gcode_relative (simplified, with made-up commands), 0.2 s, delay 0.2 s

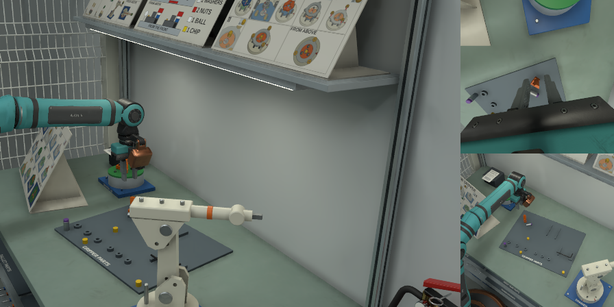R 725 -170 118, 0 0 -100, 96 -28 0, 29. Base. Camera -455 -1405 797, 78 54 -33, 58 -81 4

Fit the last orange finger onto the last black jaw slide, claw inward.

G91 G1 X-10.4 Y-12.5 Z-20.4 A0.0 B-0.1 C-13.5 S28.9
